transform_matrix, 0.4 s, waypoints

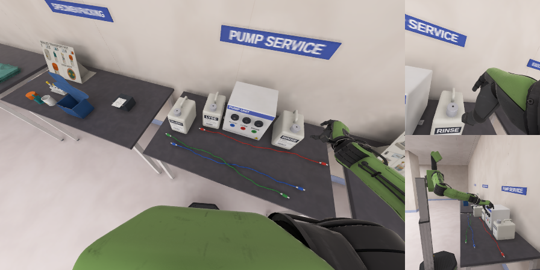R 510 -511 331, 53 4 -85, 69 -60 40, 40, tips 15 9 124, 15 84 125, 6 44 74, -10 40 66. Base. Head 4 58. Camera 119 4 854, 53 4 -85, 7 -100 0
matrix: 0.494 0.692 0.526 0.510 0.799 -0.600 0.037 -0.511 0.341 0.402 -0.850 0.331; gripper: 0.040; thumb: 0.015 0.009 0.124; index: 0.015 0.084 0.125; middle: 0.006 0.044 0.074; ring: -0.010 0.040 0.066
base: 0.000 0.000 0.000
head: 0.070 1.010

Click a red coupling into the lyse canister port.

matrix: 0.496 0.693 0.524 0.510 0.799 -0.600 0.038 -0.511 0.341 0.400 -0.851 0.331; gripper: 0.039; middle: 0.006 0.044 0.075
base: 0.000 0.000 0.248
